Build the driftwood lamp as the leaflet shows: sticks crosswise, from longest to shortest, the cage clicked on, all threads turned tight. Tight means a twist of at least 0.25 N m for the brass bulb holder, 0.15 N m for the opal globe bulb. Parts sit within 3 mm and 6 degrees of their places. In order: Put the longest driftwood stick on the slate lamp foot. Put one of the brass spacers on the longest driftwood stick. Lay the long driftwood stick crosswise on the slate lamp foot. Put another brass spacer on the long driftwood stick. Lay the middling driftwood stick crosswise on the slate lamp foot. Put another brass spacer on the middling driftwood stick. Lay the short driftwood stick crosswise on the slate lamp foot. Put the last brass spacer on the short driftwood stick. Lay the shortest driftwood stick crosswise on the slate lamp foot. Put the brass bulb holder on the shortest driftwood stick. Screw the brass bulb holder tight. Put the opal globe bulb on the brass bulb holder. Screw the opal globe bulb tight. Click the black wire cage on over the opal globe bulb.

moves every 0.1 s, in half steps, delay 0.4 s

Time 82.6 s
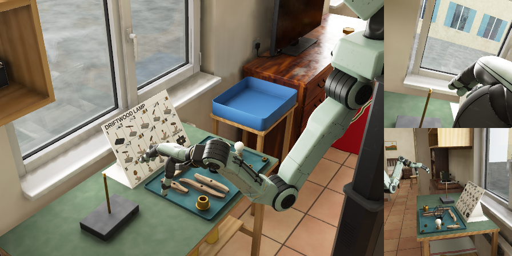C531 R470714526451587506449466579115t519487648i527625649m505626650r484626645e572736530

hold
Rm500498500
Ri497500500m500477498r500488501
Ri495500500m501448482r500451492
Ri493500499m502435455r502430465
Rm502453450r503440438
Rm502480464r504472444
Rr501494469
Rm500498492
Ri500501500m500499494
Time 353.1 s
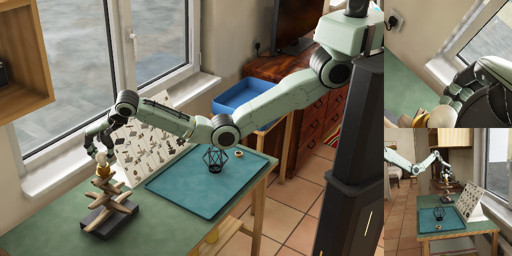C531 R419723566500600500411500546039t520525649i531583650m508582650r486549580e527697564

R500500500500540500500t504520495r500500497
R501500502500534500500t507520495r500501497
Rr500501497
Rt509521496r500501497
hold
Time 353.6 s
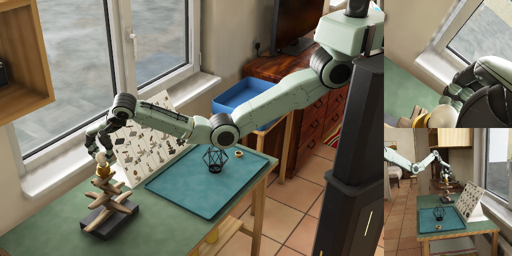C531 R419723566500600500422500562035t516528648i531582650m508582649r486549574e526694561

Rt509521495r500501497
Rt504511498i499496499m500495499r500500499
Rt499500500i500499500m500500501r500500501
Rt499499500i500501500m500501500
hold
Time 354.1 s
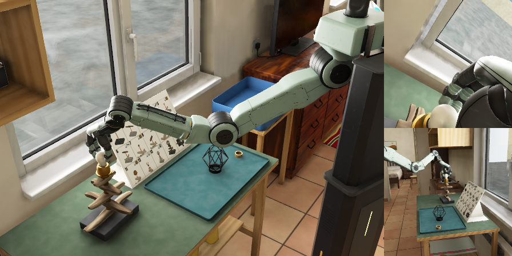C531 R419723566500600500429500570035t516527648i532582650m508582649r486550570e525692559

Rt500500499i500501500m500501500
Rt500500499i500501500m500502500
Rt500496500i500506500m500505500r500499501
Rt502494500i499509500m500506500r500499505
Rt503495501i499506500m500505500r500499506
Rt503499500m500503500r500499506
Rr500499504
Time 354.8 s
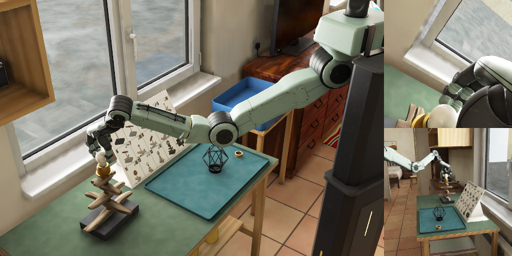C531 R419723566500600500429500571040t516525648i532583650m508583650r486550571e525692559

Rt501502500r500500503
hold
hold
R500490500
R500480500
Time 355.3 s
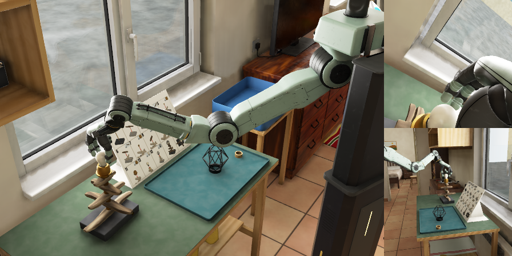C531 R419723566500600500429500571051t519520648i531591650m508590650r486548578e525692559

R500464500
R500454500
R500460500
R500476500
R500488500
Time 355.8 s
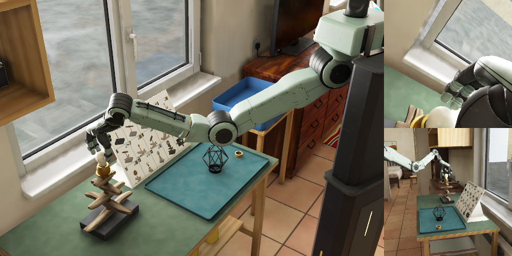C531 R419720566500600500429500571050t519521648i531591650m508590650r486549579e524691559

hold
hold
hold
Rt501496501i499505501m499495498
Rt500486502i496516502m498480486
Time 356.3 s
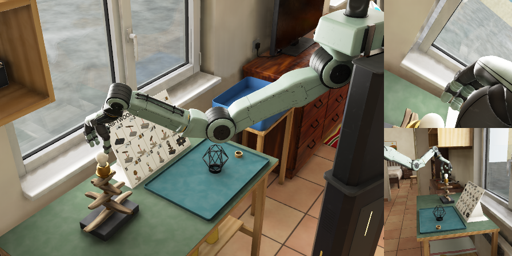C531 R419712566500600500429500571050t519521648i531591650m508591650r486549579e522687559

Rt500476501i493523501m499465463
Rt500472499i492524499m500470451
Rt501479497i493518497m502483461
Ri495510497m501496481
Rt500496499m500498492
Ri499502499m500500494
hold
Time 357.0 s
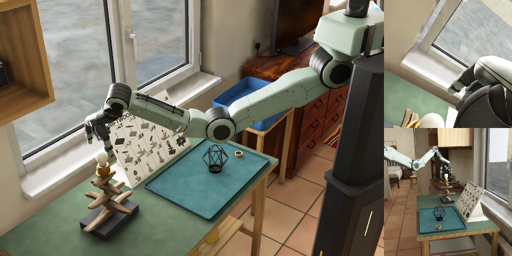C531 R419712566500600500429500571074t519493649i523618651m507554605r486549579e522687559

hold
hold
hold
hold
hold
hold
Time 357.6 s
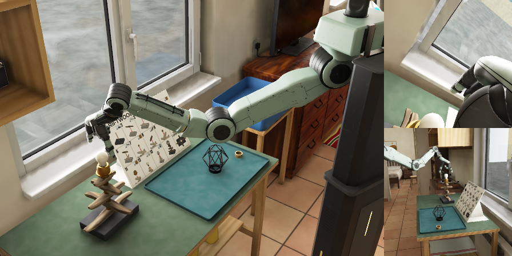C531 R419712566500600500429500571081t519487647i520621650m508552590r486549579e522687559

R512502509500502500500t500505501i500499500
R527508519498502501500t500509501i500496500
R546516534496504505500t500511501i500494500
R562520545496504505500t500511500i500494499
R577524555494504506500t500510500i500495499
R584526560494506506500t500511500i500494499
R588530563493506504500t500506500i500492500
R588530563493506504500t500505500i500490500
